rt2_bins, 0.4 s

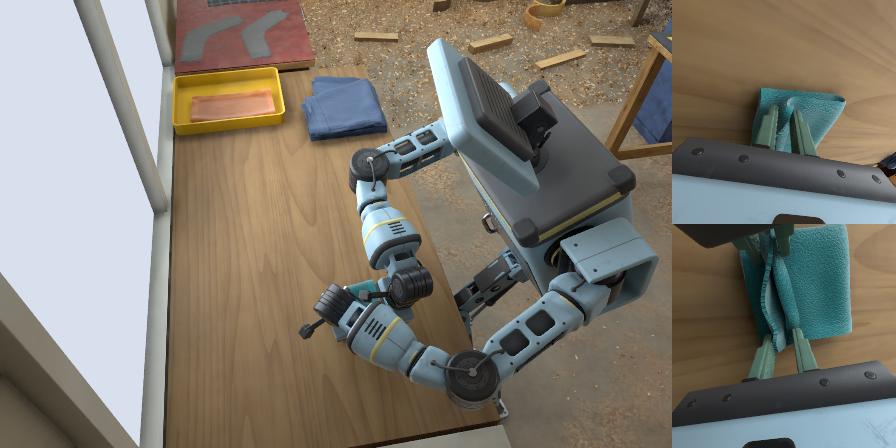R 434 49 37, 17 -30 -94, 4 -95 31, 24. L 536 46 38, -18 -32 -93, 4 -95 32, 17. Base. Camera 752 709 1198, -19 -63 -75, -96 29 0

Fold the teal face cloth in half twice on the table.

0 127 135 128 161 129 128 152 127 134 128 158 128 128 154 128 128 128
